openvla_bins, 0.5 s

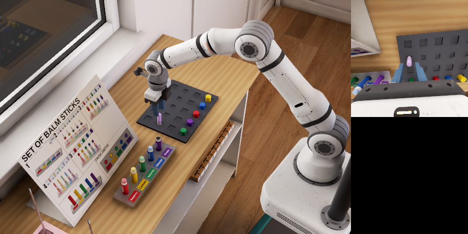R -62 -27 1788, 1 70 72, 49 -62 61, 30. Camera 2148, 0 -70 -72

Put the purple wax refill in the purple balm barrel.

128 132 131 128 129 127 69
